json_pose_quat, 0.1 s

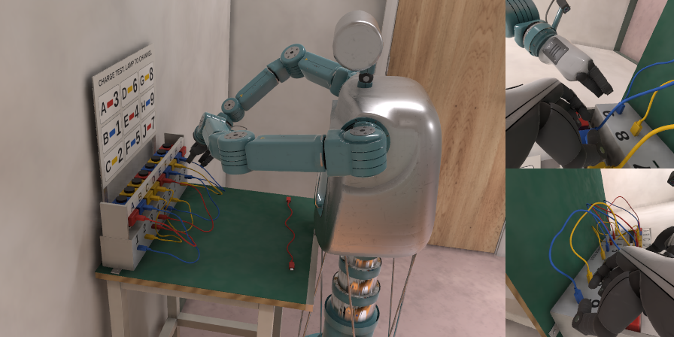R 564 -253 95, 55 2 -84, -8 100 -3, 10, tips 17 29 107, 18 65 108, 6 43 74. L 581 -164 151, 57 1 -82, 0 100 1, 9, tips 17 -30 106, 18 -64 108, 7 -43 74. Base. Camera 155 1277 847, 13 -89 -43, -98 -17 5
{"right": {"position": [0.564, -0.253, 0.095], "rotation": [0.287, -0.041, 0.957, -0.004], "gripper": 0.010, "thumb": [0.017, 0.029, 0.107], "index": [0.018, 0.065, 0.108], "middle": [0.006, 0.043, 0.074]}, "left": {"position": [0.581, -0.164, 0.151], "rotation": [0.300, -0.001, 0.954, 0.003], "gripper": 0.009, "thumb": [0.017, -0.030, 0.106], "index": [0.018, -0.064, 0.108], "middle": [0.007, -0.043, 0.074]}, "base": [0.000, 0.000, 0.000]}

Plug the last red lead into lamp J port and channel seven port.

{"right": {"index": [0.017, 0.064, 0.108]}, "left": {"position": [0.586, -0.164, 0.143], "rotation": [0.301, -0.001, 0.954, 0.002], "gripper": 0.008, "thumb": [0.018, -0.030, 0.106], "index": [0.018, -0.062, 0.108], "middle": [0.007, -0.043, 0.073]}}
